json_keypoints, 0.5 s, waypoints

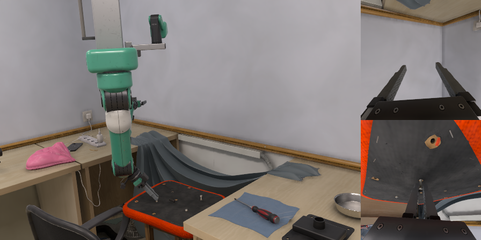R 158 86 661, 60 -10 -79, 25 96 7, 12. L 172 674 1049, 34 94 -7, -94 34 0, 80. Base. Camera -53 -1433 1399, 22 95 -22, 97 -24 -5
{"right": {"points": [85.0, 98.2, 756.3, 153.6, 71.2, 660.3, 161.5, 101.6, 662.6]}, "left": {"points": [131.5, 561.3, 1058.3, 125.3, 690.9, 1049.3, 219.3, 656.8, 1049.6]}, "base": [0.0, 0.0, 0.000]}

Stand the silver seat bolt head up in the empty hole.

{"right": {"points": [63.6, 103.8, 738.8, 148.5, 74.5, 658.0, 155.1, 101.3, 660.0]}, "left": {"points": [131.4, 561.4, 1058.6, 125.3, 690.9, 1049.7, 219.3, 656.7, 1049.9]}, "base": [-0.1, 0.2, 0.000]}
